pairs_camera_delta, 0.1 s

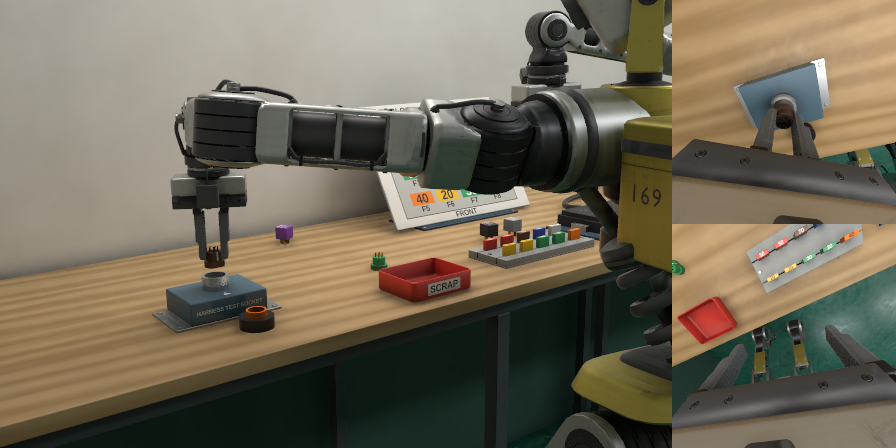R 360 -120 1318, 3 97 23, 93 -11 36, 110. L -191 42 1195, 3 97 23, 100 -4 6, 22. Base. Camera 407, -3 -97 -23

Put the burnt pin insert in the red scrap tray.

R: position x=+0 y=+1 z=+0 rotation rx=+0.0 ry=+0.0 rz=+0.0 | L: position x=+13 y=-13 z=+0 rotation rx=-0.3 ry=-2.8 rz=-0.5 grip=-22 | base forward=+0 left=+0 turn_left=+0.0
